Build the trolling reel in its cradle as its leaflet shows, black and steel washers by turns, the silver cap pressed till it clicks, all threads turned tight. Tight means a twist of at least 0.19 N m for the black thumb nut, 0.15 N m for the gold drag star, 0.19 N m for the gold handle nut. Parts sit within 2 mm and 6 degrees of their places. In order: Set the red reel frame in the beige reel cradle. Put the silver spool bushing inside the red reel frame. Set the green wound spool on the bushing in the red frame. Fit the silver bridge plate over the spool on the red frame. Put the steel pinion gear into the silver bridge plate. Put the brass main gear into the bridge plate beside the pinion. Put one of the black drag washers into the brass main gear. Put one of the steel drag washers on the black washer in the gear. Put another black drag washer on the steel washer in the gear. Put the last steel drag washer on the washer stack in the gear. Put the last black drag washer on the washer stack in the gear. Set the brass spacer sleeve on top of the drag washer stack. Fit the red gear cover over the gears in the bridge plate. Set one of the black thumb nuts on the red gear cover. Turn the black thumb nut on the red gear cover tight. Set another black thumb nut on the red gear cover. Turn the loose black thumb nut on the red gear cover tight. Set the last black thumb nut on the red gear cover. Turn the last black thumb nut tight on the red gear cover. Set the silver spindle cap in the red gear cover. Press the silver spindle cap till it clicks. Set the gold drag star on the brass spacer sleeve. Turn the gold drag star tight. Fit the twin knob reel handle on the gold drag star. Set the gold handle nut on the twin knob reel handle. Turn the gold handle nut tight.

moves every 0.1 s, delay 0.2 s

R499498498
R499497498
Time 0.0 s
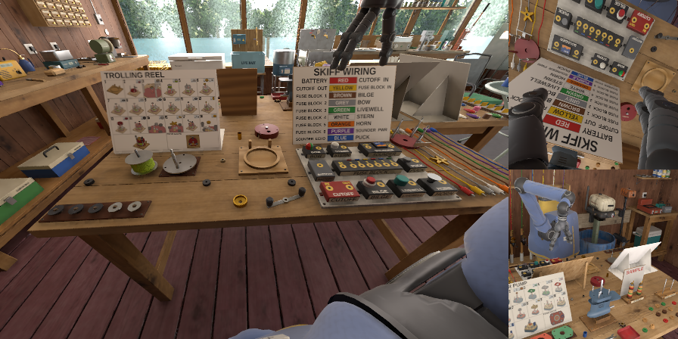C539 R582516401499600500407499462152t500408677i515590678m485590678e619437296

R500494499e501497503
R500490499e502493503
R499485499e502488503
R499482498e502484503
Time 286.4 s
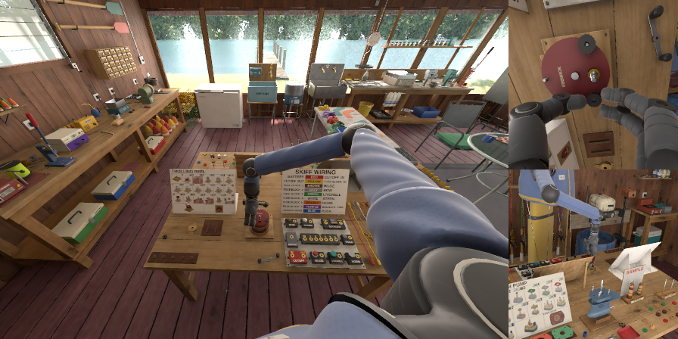C539 R498707393500600500488500401020t500478658i515521660m485521660e595576387

R499499498500490500500t500501499i500500499m500500499
R500499498500526500500t500502499i500499499m500499499
R501499498500545500500t500504498i500497499m500498499e508511496
R501499499501549500500i500497499m500497499
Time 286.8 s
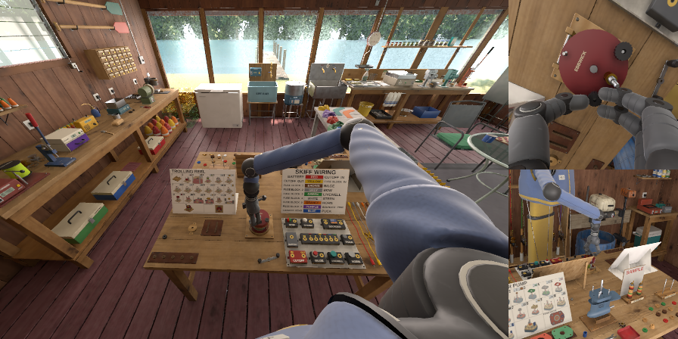C539 R497706393501600500536499407013t500482658i515517660m485517660e593572388

R501499498501549500500t500505498
R500499498500548500500i500496498m500496498e504510497
R500499498500548500500t500506497m500495498
R500499498500548500500t500504498i500496499m500496499
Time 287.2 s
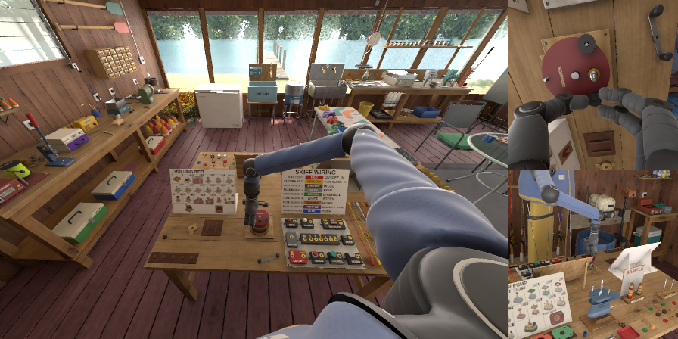C539 R498706393500600500470500405013t500482658i515517660m485517660e596577386

R500499498500548500500t500501499i500499499m500499499
R500499498500542500500t500499500i500501500m500501500e503509497
R500499499500510500500t500498500i500503500m500503500
R499499499500474500500t500496500i500504500m500504500
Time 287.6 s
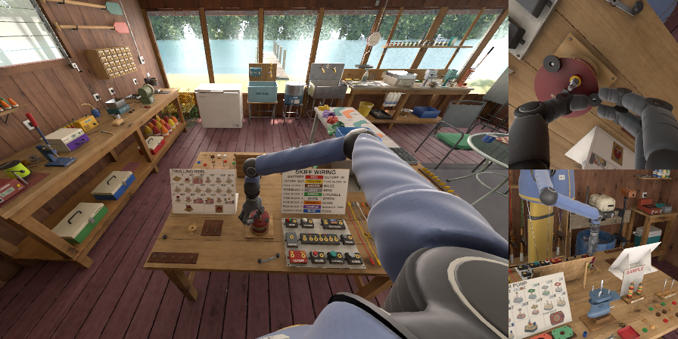C539 R498706393500600500416500446013t500482659i515517660m485517660e597581385

R499499500500455500500t500497500m500503500
R498498500500451500500t500498500m500501500e494489504
R498498499500452500500t500499500
R498498499500452500500
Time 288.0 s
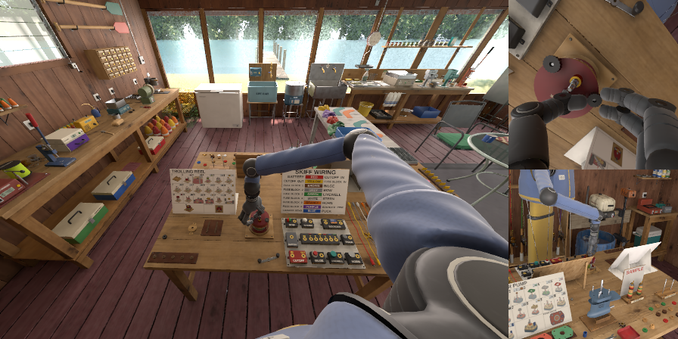C539 R498707393500600500427500432019t500479658i515520660m485521660e597580385

R499499498500452500500
R499498499501452500500t500504500i500496500m500496500e496489503
R500498499501452500500t500505500m500495500
R499498499500455500500i500496500
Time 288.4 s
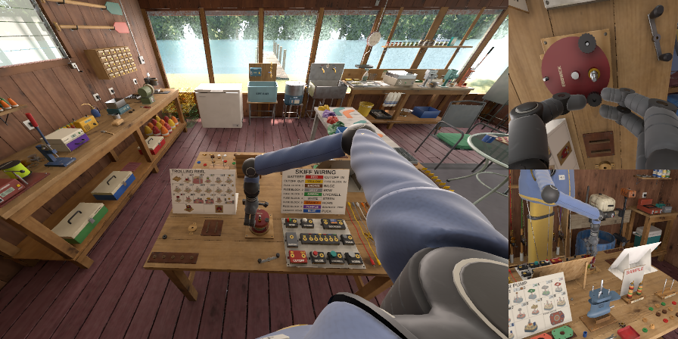C539 R498707393500600499488499401021t500478658i515521660m485521660e595576387

R499499498500471500500t500500499i500499500m500499500
R500499498500489500500t500506496i500495497m500495497
Rt500511493i500490495m500491495
Rt500509495i500493496m500493496
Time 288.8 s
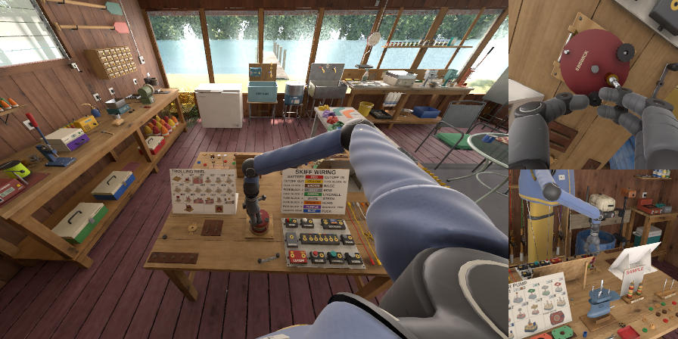C539 R497706393500600500546500411013t500482658i515518660m485517660e593572388

R500499498500503500500t500510494i500492496m500491495
R500499498500520500500t500511494i500491496e502503499
R500499498500537500500t500513494i500489496m500489495
R501499498500547500500t500512494i500490496
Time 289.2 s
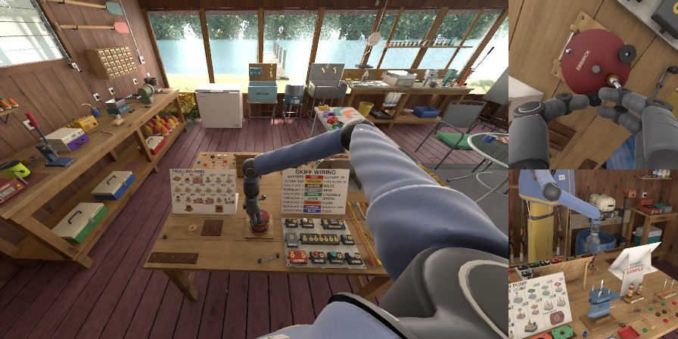C539 R498707393500600500546500411013t500482658i515517659m485517660e593572388

R501499498500548500500
R501499498500549500500t500511494i500491495m500491495e504510497
R500499498500548500500t500509495i500492496m500492496
R500499499500548500500i500493497m500493496
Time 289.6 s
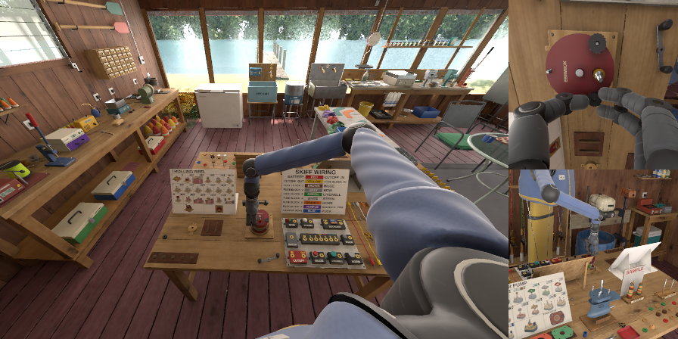C539 R498706393500600500487500401012t500482658i515517660m485517660e595576386

R500499499500548500500t500506497i500495498m500495497
R500499498500549500500t500502499i500498499m500498499e503510497
R500499498500542500500t500499500i500501500m500501500
R500499499500509500500t500498500i500502500m500502500
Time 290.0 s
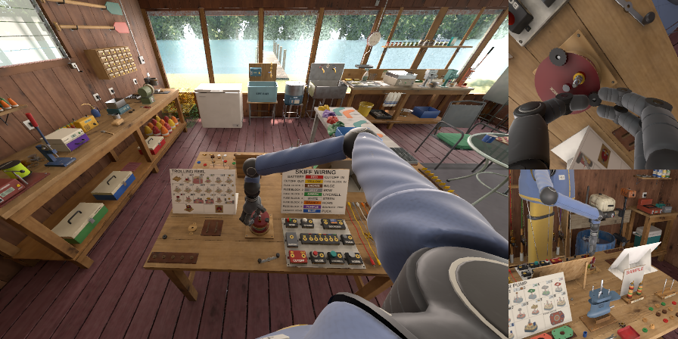C539 R498706393500600500427500432012t500482658i515517660m485517660e597580385

R499499500500474500500t500496500i500504500m500503500
R499499500500456500500t500496500i500504500m500503500e496491503
R498498499500452500500
R498498498500451500500
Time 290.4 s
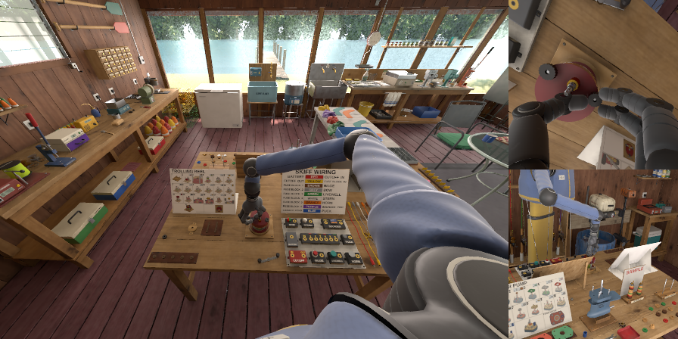C539 R498706393500600500416500445016t500480658i515519660m485519661e597581385

R498498499501452500500
R499499499501452500500e495490503
R499499499500452500500t500506500i500496500m500495499
R499498499500452500500i500495500m500494499
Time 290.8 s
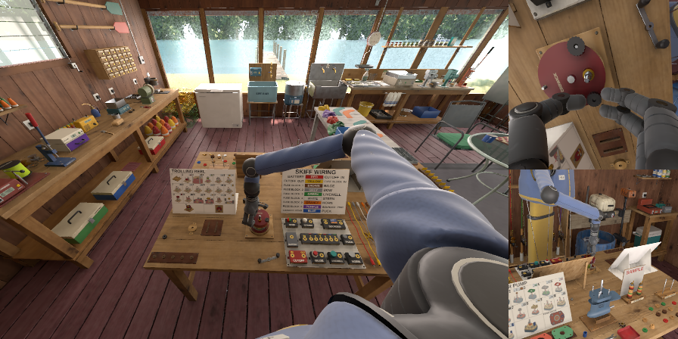C539 R498706393500600500471500404021t500477658i515521660m485521661e596577386

R499499498500458500500i500495500e498492502
R499498498500490500500t500501499i500499499m500499499
R500499498500526500500t500502498i500499498m500499498
R501499499500545500500t500504498i500497498m500497499e505510497
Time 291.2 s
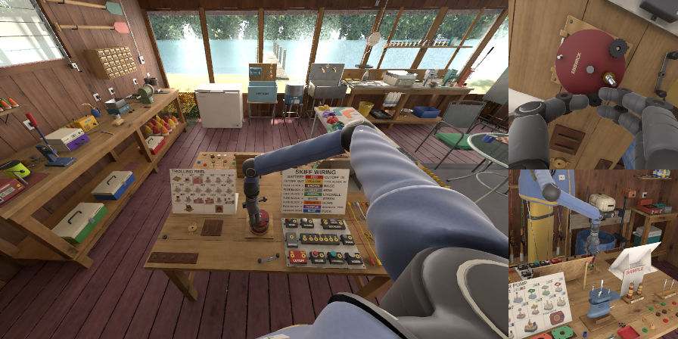C539 R498707393500600500537500407013t500482659i515517660m485517660e593573387

R501499499500549500500m500497499
R500499498500549500500t500505498
R500499498500548500500i500497499m500494498
R500499498500548500500e503509497
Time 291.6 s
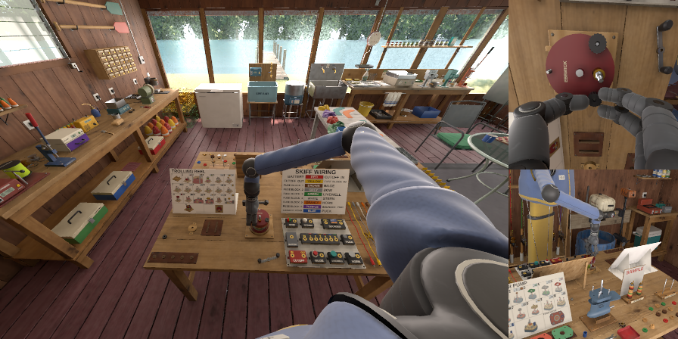C539 R498706393500600500487500401013t500482658i515517659m485518660e595575387

R500499498500548499500m500495498
R499499499500549499500t500502499i500500499m500498499
R499499499500543500500t500499500i500503500m500500499
R500499499500510500500t500497500i500505501m500501499
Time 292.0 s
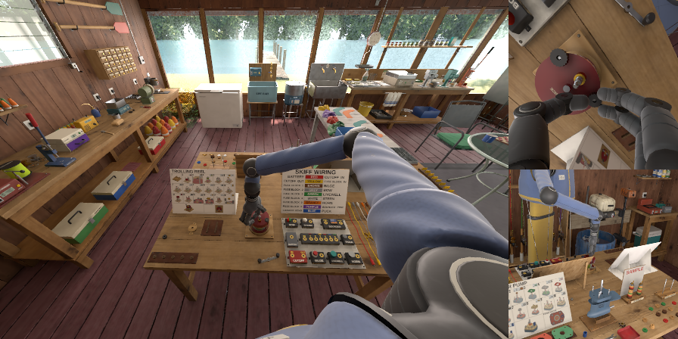C539 R498707393500600500427500432012t500482658i515515659m485519661e597580385

R500499499500474500500t500496500i500505501m500503499e498494502
R499499499500455500500m500502500
R498498499501451500500t500498500m500501500
R499498498500452500500e496490503
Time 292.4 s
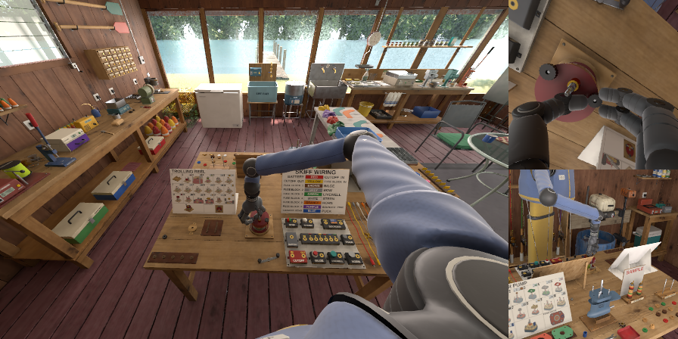C539 R498707393500600499416500446017t500480658i515518659m485520660e597581385

R499498499500452500500
R499498499500452500500
R498499499500452500500t500505500i500497500m500496500e496490503
R499498499500452500500i500496500m500495500
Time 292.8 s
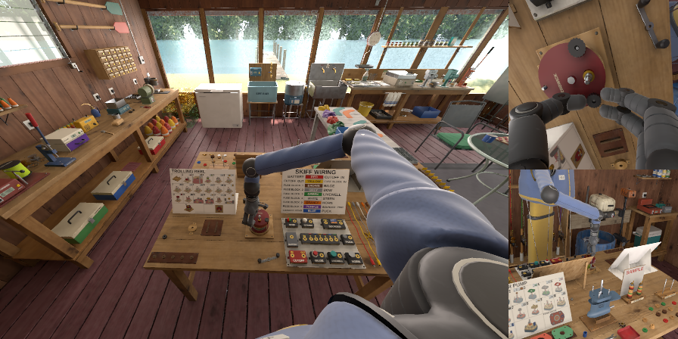C539 R498706393500600500471500404020t500478658i515520660m485521660e595577386

R499498499500458500500i500496500m500495500
R499499498500490500500t500501499i500500499m500500499
R500499498500526500500t500502498i500500499m500499498e504506498
R501499498500545500500t500504498i500498499m500497498
